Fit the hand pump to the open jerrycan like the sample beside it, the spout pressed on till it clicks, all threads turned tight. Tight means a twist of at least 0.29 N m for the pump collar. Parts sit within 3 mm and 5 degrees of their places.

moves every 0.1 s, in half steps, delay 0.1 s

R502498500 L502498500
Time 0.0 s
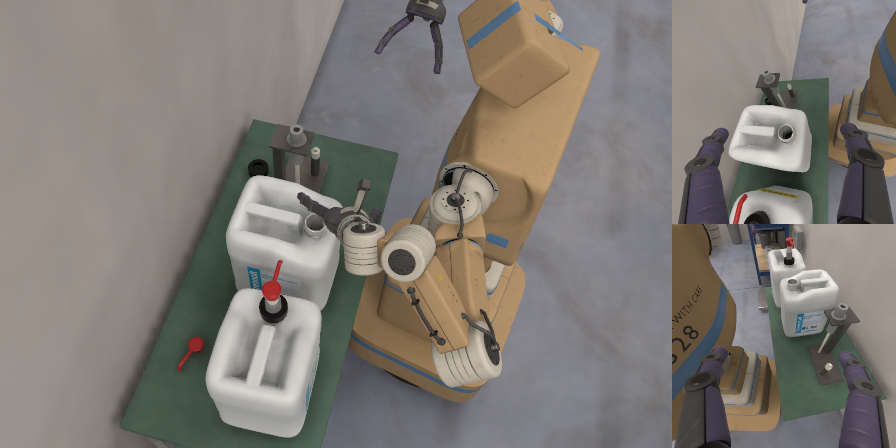C559 R556759523468558425410505543126t500426646i500574647e615747606 L516749413486564575597525496126t500575646i500426647e568737336

B499501504
B495504516
L504496499 B490509531
B484513547
B480516559
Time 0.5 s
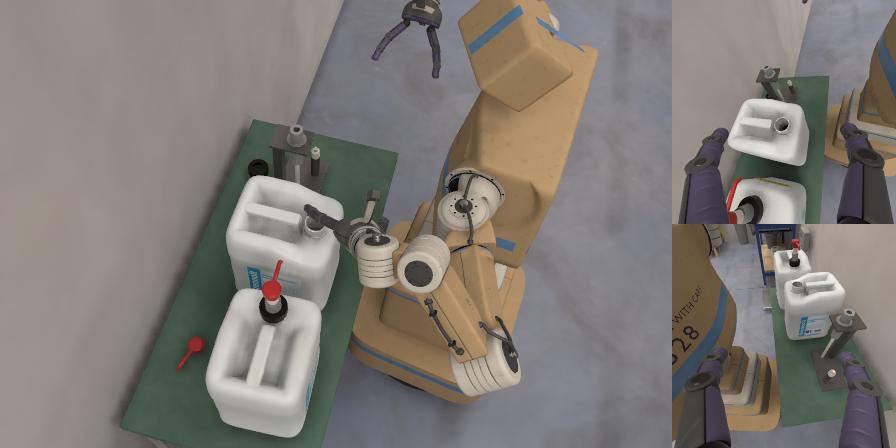C559 R554759517473558423407505537126t500426646i500574647e610747603 L521749405482565574597525502126t500575646i500426647e575737332

B477518568
B475519573
B474520577
B476519572
B478517566
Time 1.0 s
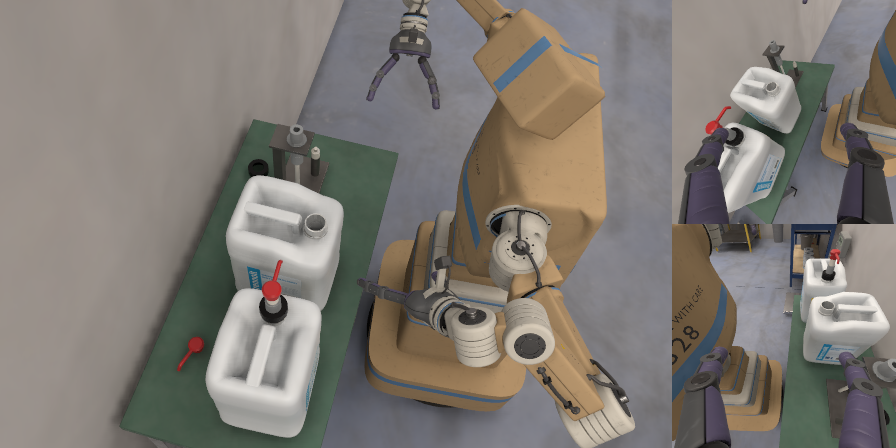C559 R552759488492558419401505513126t500426646i500574647e585747587 L547749371464564568593525526126t500575646i500426647e615737315

B481515556
B486511542
B491507526
hold
hold
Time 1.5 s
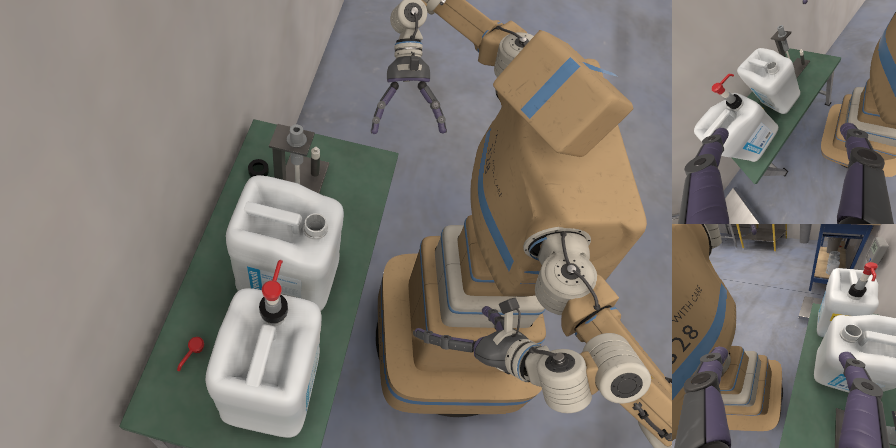C559 R554759471505558419400505498126t500426646i500574647e570747571 L567749354454564561588525540126t500575646i500426647e647737309

hold
hold
hold
hold
hold
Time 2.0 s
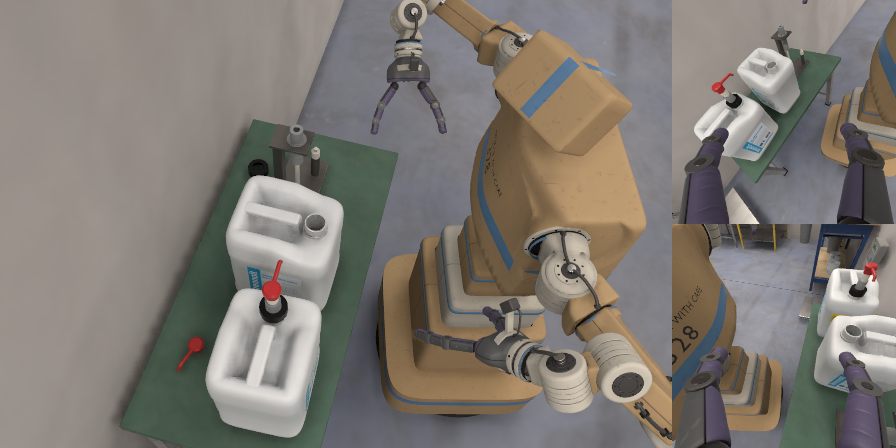C559 R554759471505558419400505498126t500426646i500574647e569747571 L567749354454564561588525540126t500575646i500426647e648737309

R486498502503512494500t500502500i500498500
R468500502509528489500t500512500i500488500
R448504503512542484500
R434510507514552484500t500511499i500489499e490462485
R425516512514558486500t500507499i500490499e496450488
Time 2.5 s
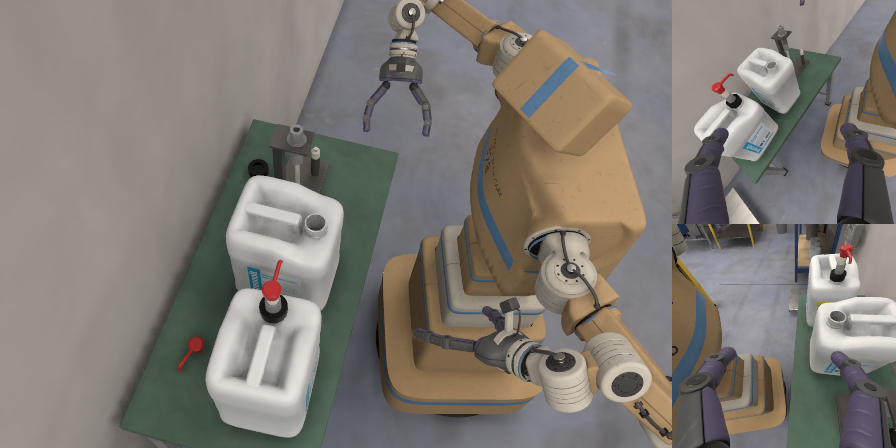C559 R546760471494563423403513519109t500437646i500563647e567745569 L567749354454564561588525540126t500575646i500426647e647737309

R419520517515562490500t500506500i500489500e494448485
R416526523514564496500t500505500i500488500e494452483
R411530528512564500500t500506500i500487500e493454481
R408530534511562507500t500507500i500488500e491460479
R408528538509560511500t500508500i500488500e488462473
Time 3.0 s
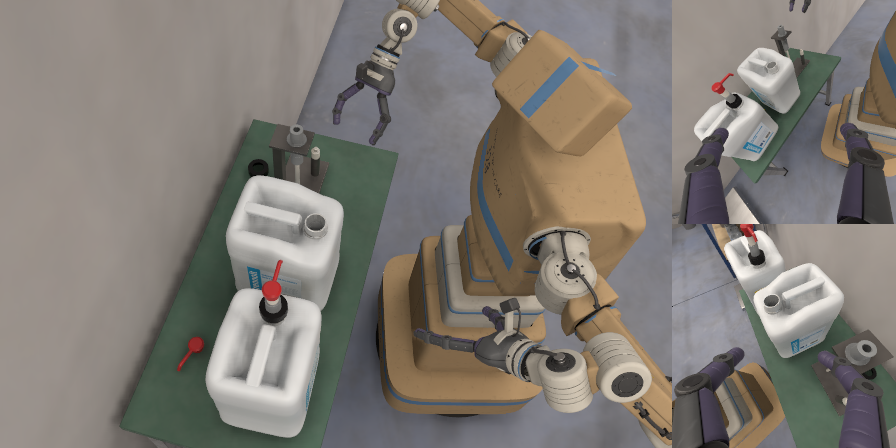C559 R523767476461573443428514567083t500446646i500546647e565733565 L567749354454564561588525540126t500575646i500426647e647737309

R409526542508560517500t500508500i500489500e484470472
R409526546507558519500t500508500i500495500e479478466
R415524545503552522500t500508500i500495500e480488470
R423526544503546524500t500508500e476500469
R450530533502530518500t500502500i500496500e479516479
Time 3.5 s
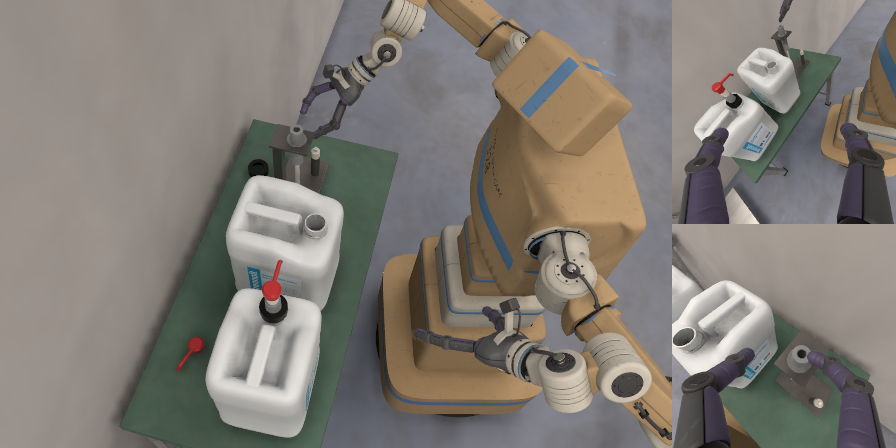C559 R498775488431567473466503594060t500459646i500535647e562727558 L567749354454564561588525540126t500575646i500426647e647737309

R476534517501516510500t500510499i500483497e484520488
R495524507t500505500i500499500
Ri500503500
R502498502500500502500
R502498502
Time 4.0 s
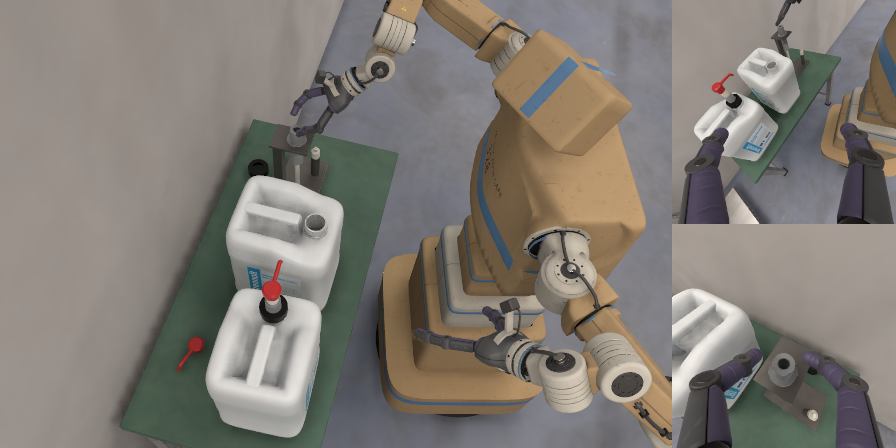C559 R493780491425563481476500597047t500466646i500530646e559729555 L567749354454564561588525540126t500575646i500426647e648737309

hold
R502502502
R502514502
R503528504
R503534504
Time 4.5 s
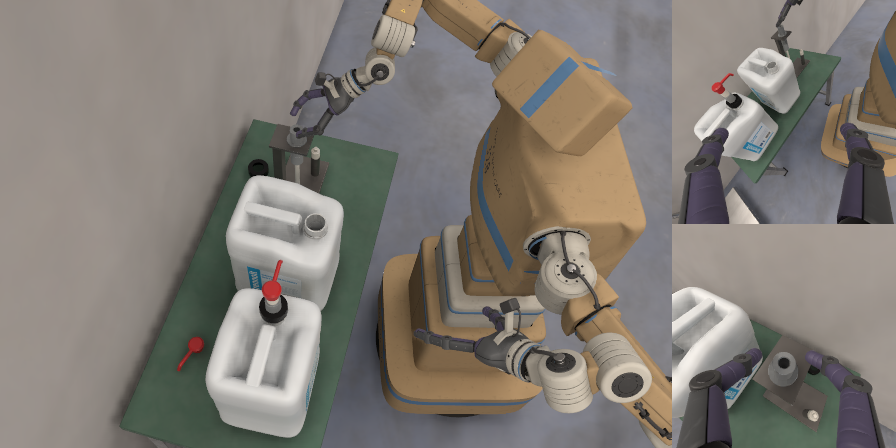C559 R493782491425563482476500597050t500466646i500533646e558730555 L567749354454564561588525540126t500575646i500426647e647737309

R503534504
R503530504
R502524502
R502512502
hold
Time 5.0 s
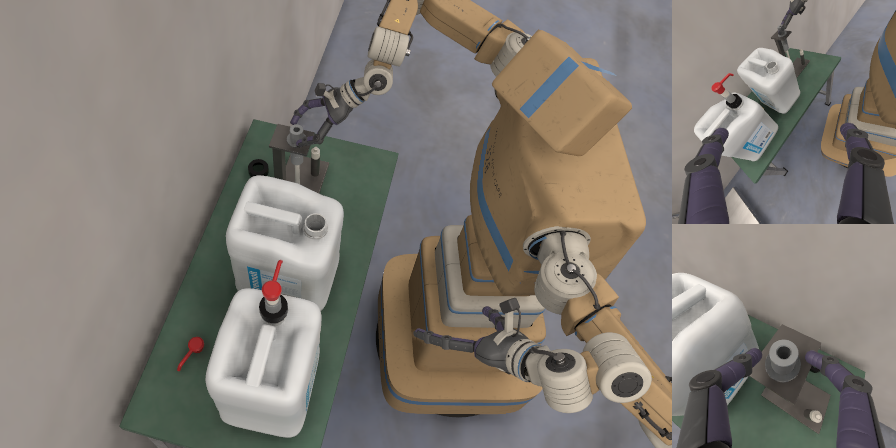C559 R493790491425563482476500597050t500466646i500533646e557736556 L567749354454564561588525540126t500575646i500426647e647737309

hold
R502498502
Rt500505500i500496500
hold
Rt500505500i500496500
Rt500505500i500496500
Rt500505500i500496500
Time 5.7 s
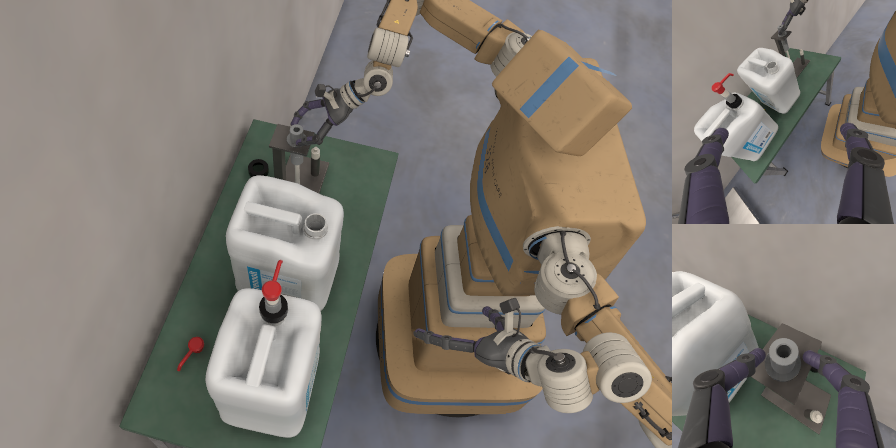C559 R493791491424563482476500597042t500471646i500530646e557736556 L567749354454564561588525540126t500575646i500426647e647737309

Rt500505500i500496500
Rt500505500i500496500
Rt500505500i500496500
Rt500502500i500496500
Rt500499500i500496500
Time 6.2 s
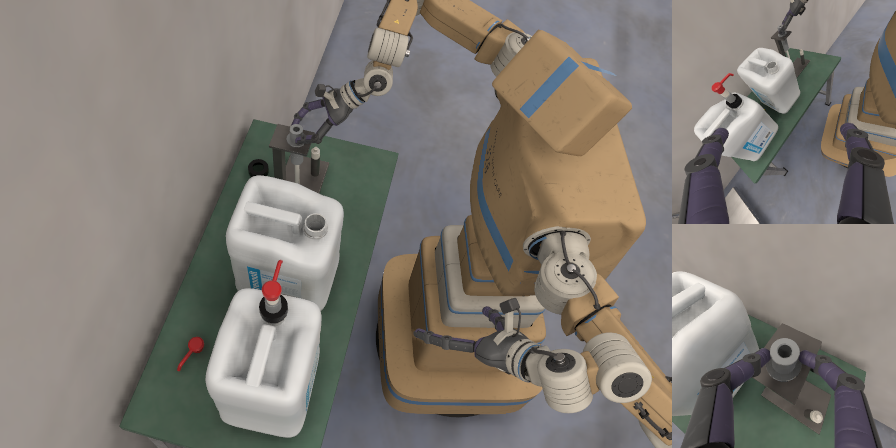C559 R493791491424563481476500597030t500477646i500524646e557736556 L567749354454564561588525540126t500575646i500426647e647737309

Rt500503499i500497499
Rt500508498i500492498
Rt500512496i500487496
Ri500487496
Rt500511496i500486495
hold
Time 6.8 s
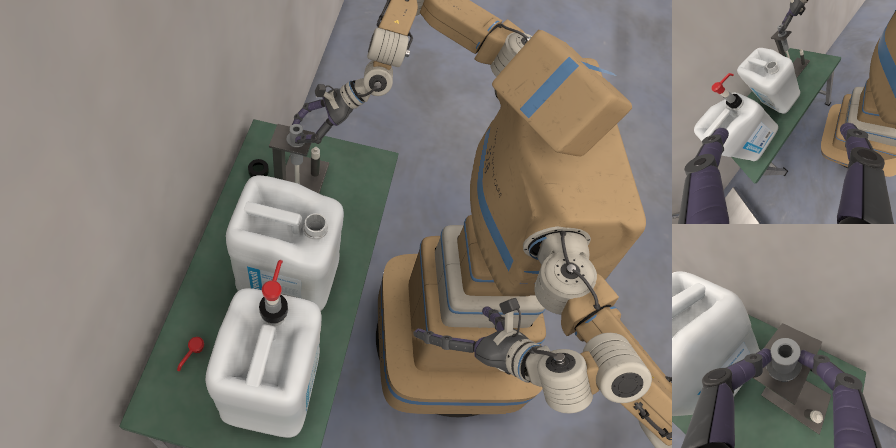C559 R493791491424563481476500597027t500479646i500522646e557736556 L567749354454564561588525540126t500575646i500426647e647737309

Rt500510497
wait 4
R504494503
hold
hold
hold
R502480502
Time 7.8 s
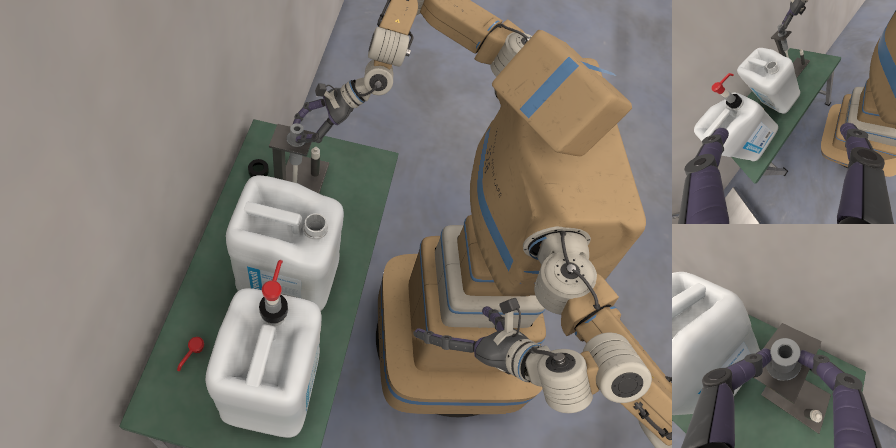C559 R493790491425563481476500597027t500479646i500522646e558736556 L567749354454564561588525540126t500575646i500426647e647737309

R502462502
R502448502
R502444502
R502452502
R502464502
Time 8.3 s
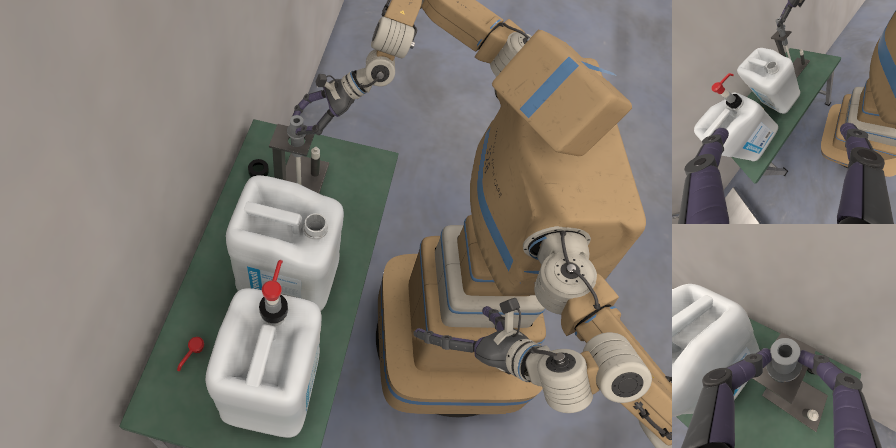C559 R493782491424563481476500597027t500479646i500522646e559731556 L567749354454564561588525540126t500575646i500426647e648737309

R502480502
hold
hold
hold
R502496502 L502494502
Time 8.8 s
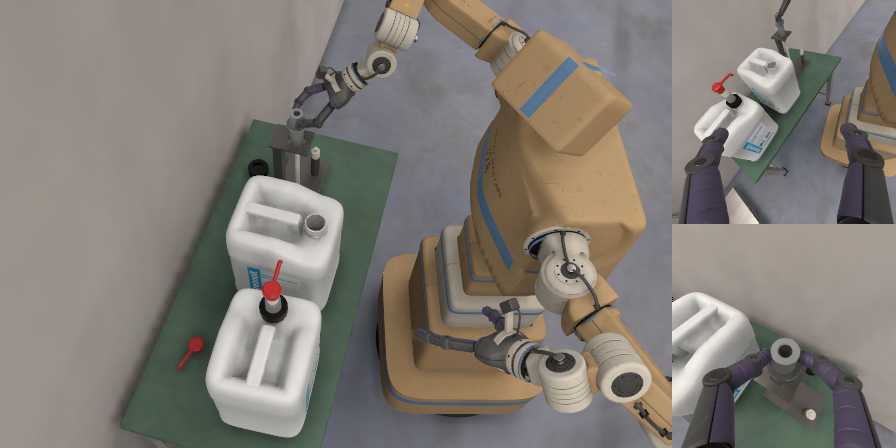C559 R493777491424563482476500597027t500479646i500522646e559728556 L567749354454564561588525540126t500575646i500426647e647737309

R502488502e498494498 L502488502e500490500
R502478502e498490498 L502478502e502478500
R502468502e498484498 L504468501e502468500
R502460502e498476498 L504460503e500460500
R502450502e498468498 L503450504e498454498
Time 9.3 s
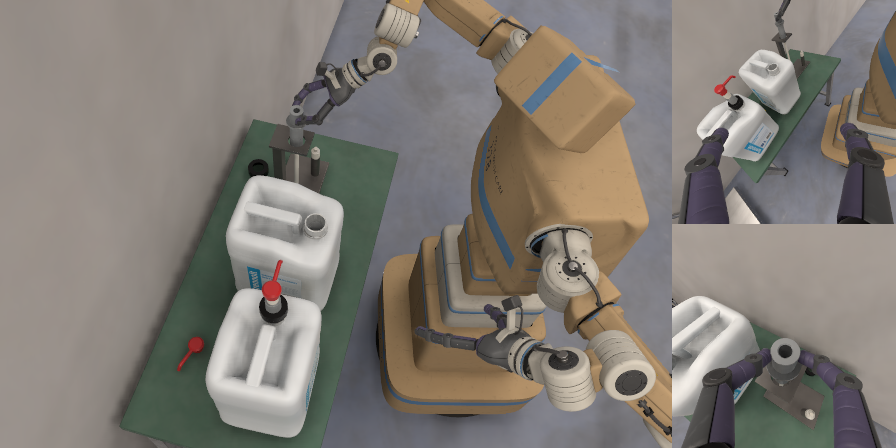C559 R493773491424563482476500597027t500479646i500522646e559726555 L567745354454564561588525540126t500575646i500426647e648733309

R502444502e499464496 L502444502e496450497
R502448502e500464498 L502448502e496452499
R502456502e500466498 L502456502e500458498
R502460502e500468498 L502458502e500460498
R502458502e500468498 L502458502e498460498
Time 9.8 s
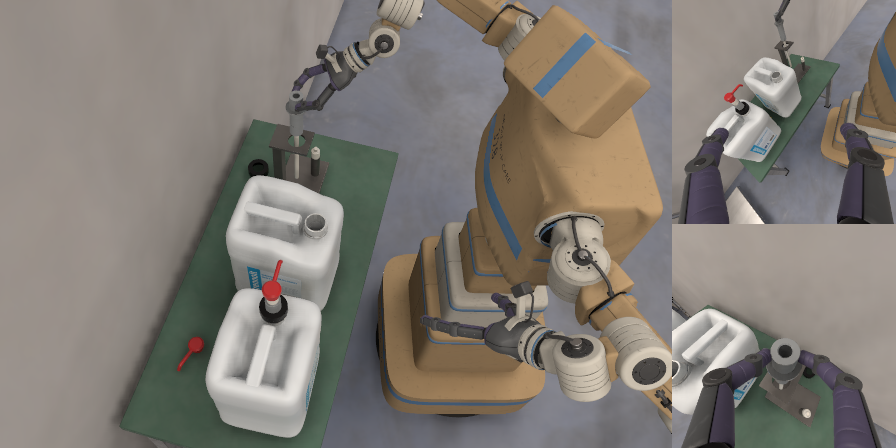C559 R493761491425563482476500597027t500479646i500522646e559717555 L567733354454564561588525540126t500575646i500426647e648721309

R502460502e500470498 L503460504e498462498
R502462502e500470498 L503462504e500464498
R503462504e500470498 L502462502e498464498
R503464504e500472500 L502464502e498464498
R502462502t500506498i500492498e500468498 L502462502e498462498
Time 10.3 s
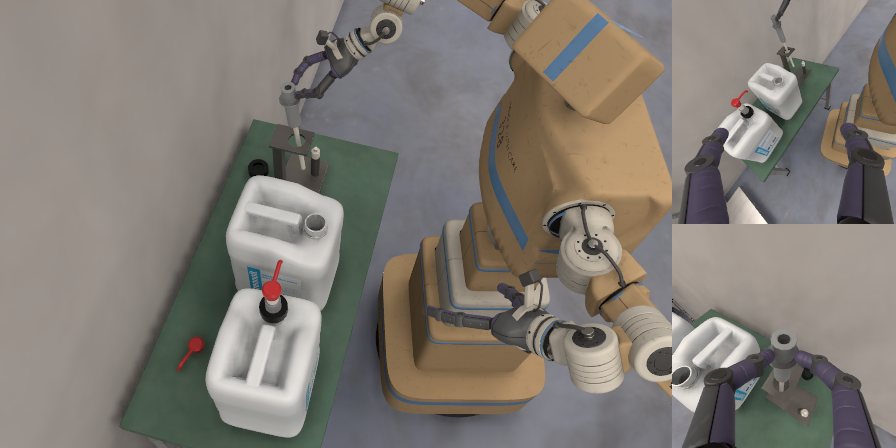C559 R493752491424563482476500597012t500486644i500515643e559709555 L567724354454564561588525540126t500575646i500426647e648712308

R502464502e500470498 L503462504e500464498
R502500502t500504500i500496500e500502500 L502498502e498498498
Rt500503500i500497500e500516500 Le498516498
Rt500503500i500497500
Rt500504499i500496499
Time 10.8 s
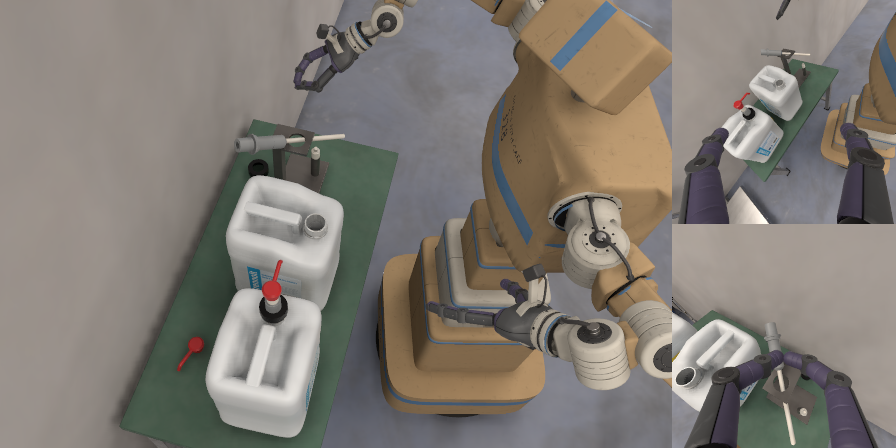C559 R493750491425563482476500597000t500492643i500507642e559707555 L567721354454564561588525540126t500575646i500426647e648708308

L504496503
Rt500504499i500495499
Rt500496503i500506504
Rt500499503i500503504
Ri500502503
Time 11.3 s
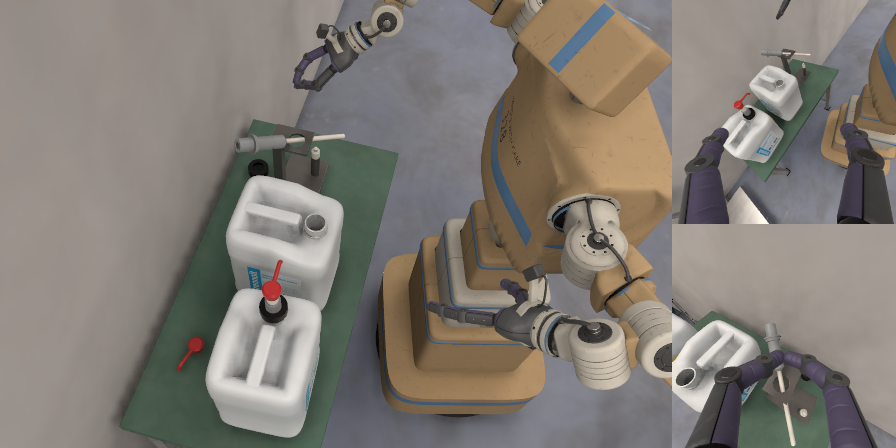C559 R493749491424563481476500597000t500493644i500507643e560706555 L567721354454564561588525540126t500575646i500426647e648708308

Rt500503501i500498501
Rt500499500i500502500
R496508499500502500500t500483500i500515500
R487526492500506500500t500477500i500524500e487500479
R476548485500510500500t500478500e480508470
R467564480500512500500
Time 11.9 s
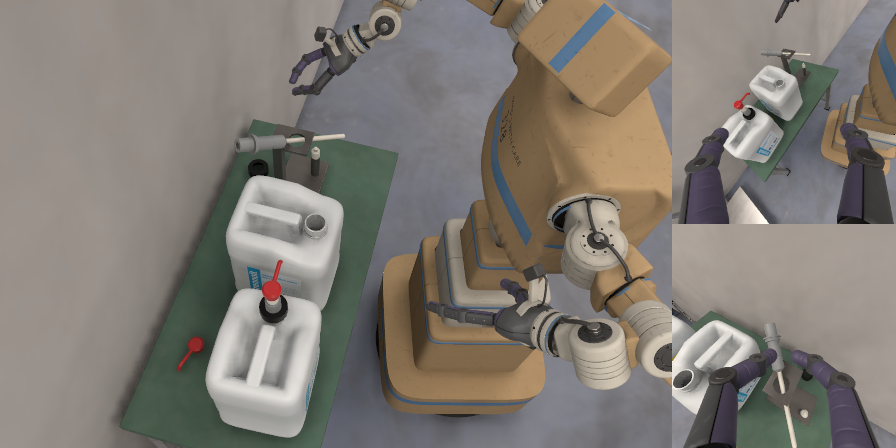C559 R492751490424563483478500598024t500479646i500520647e558706553 L567721354454564561588525540126t500575646i500426647e648708308

R465574476500514500500
R464580474498516502500t500498500
R467578478498514502500
R474572483500512502500
R485558490
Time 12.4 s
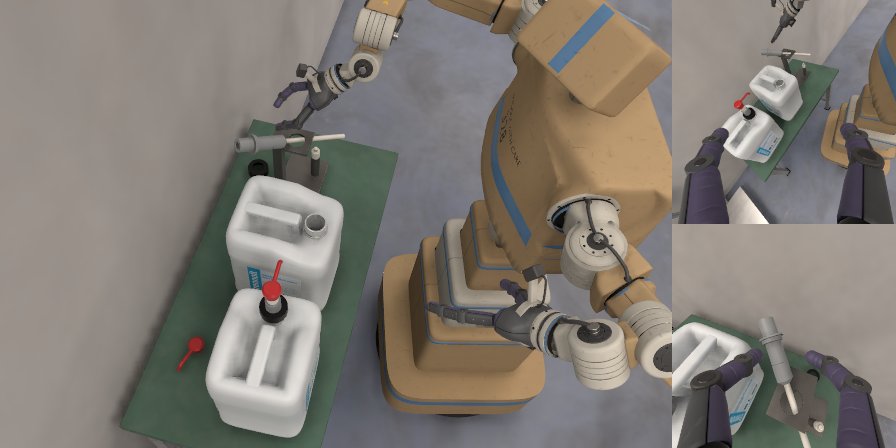C559 R482770484423563492490500599049t500467646i500533646e551716541 L567721354454564561588525540126t500575646i500426647e648708308

R496544497
R500524502
R503508504
hold
hold
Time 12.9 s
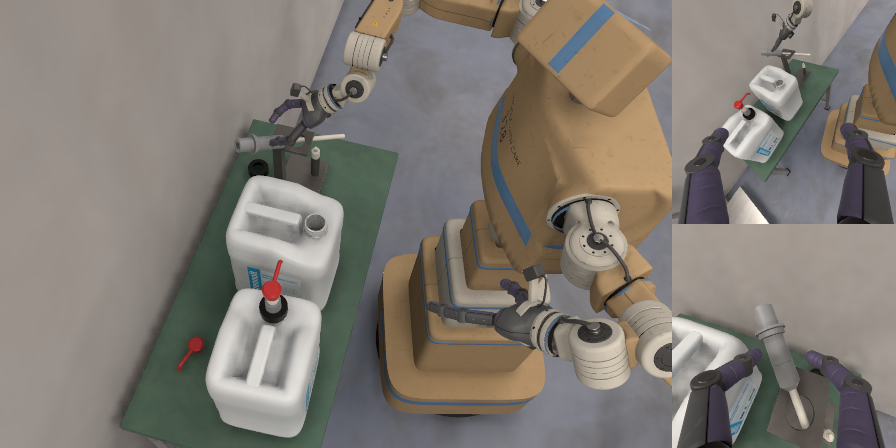C559 R480780483422563495493500600050t500467646i500533646e550722538 L567721354454564561588525540126t500575646i500426647e648708308

R494492497501494496500t500498500i500502500
R485488494503486492500t500497500i500503500
R475484491506478485500
R468484490508472483500
R466484486510470481500
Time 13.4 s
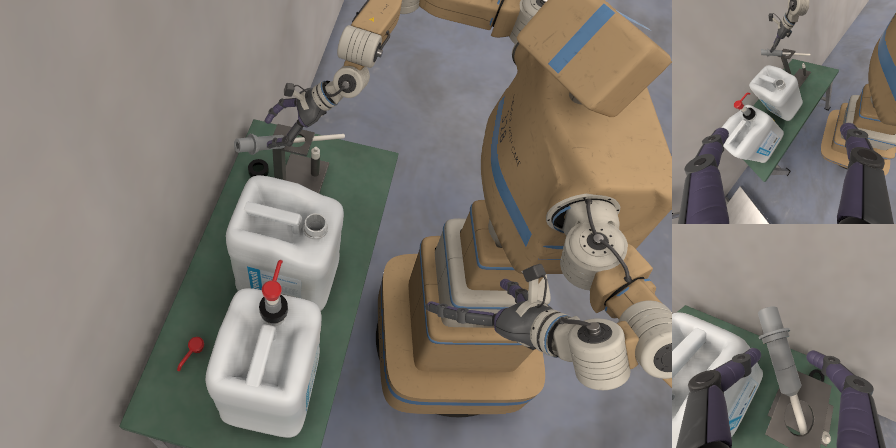C559 R477779482427567490484498599054t500464646i500535646e550719538 L567721354454564561588525540126t500575646i500426647e648708308

R466488486510470481500
R466492484508470483500
R466498486506474485500
R470506488505480489500
R476514489503488494500
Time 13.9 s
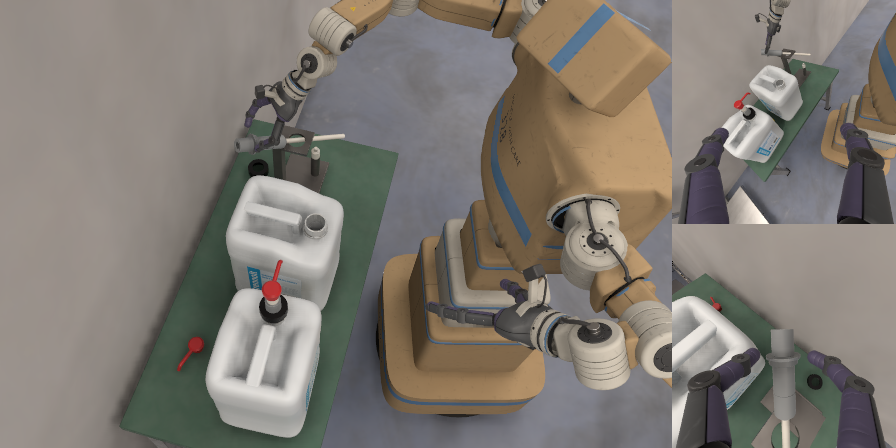C559 R468778477443579479459495591055t500464646i500536646e547715529 L567721354454564561588525540126t500575646i500426647e648708308

R481520492501494496500
R485520496e497504462
R494512499
hold
R502496502
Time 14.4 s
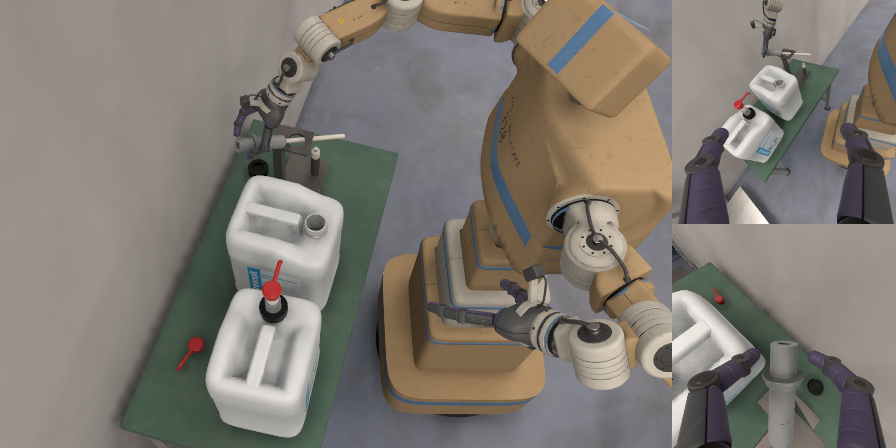C559 R463783475448582477453495588055t500464646i500536646e546715519 L567721354454564561588525540126t500575646i500426647e648708308

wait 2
Rt500505500i500495500
hold
Rt500505500i500495500
Rt500505500i500495500
Rt500505500i500495500
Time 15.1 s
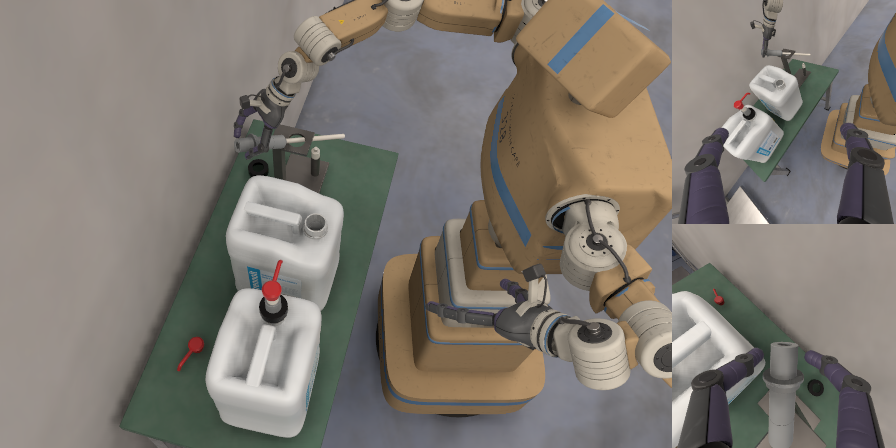C559 R463782475447582477453495588047t500468646i500532646e546715519 L567721354454564561588525540126t500575646i500426647e648708308

Rt500505500i500495500
Rt500505500i500495500
Rt500505500i500495500
Rt500505500i500495500
Rt500505500i500495500
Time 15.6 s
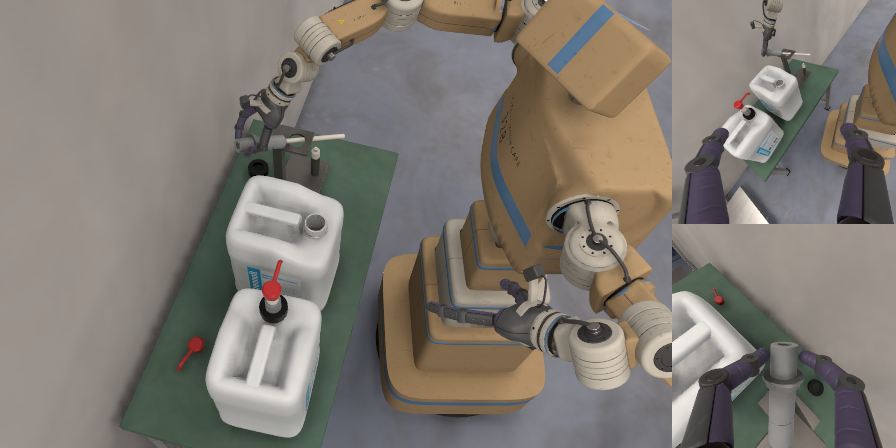C559 R463782475447582477453495588032t500476646i500525646e546715519 L567721354454564561588525540126t500575646i500426647e648708308

Rt500501500i500499500
Rt500503499i500495499
Rt500506498i500491497
Rt500506498
Rt500507498
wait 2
R511478507497500504500t500506498
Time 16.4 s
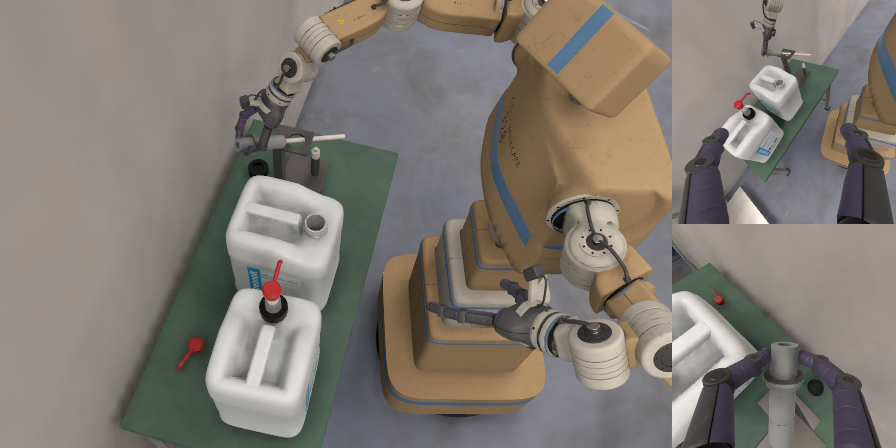C559 R463782475447582477453495588027t500479646i500522646e546715519 L567721354454564561588525540126t500575646i500426647e648708308

R522458511495502509500
R529444518493502511500
R533442518493502509500
R535442518493502509500
R537444519493500509500
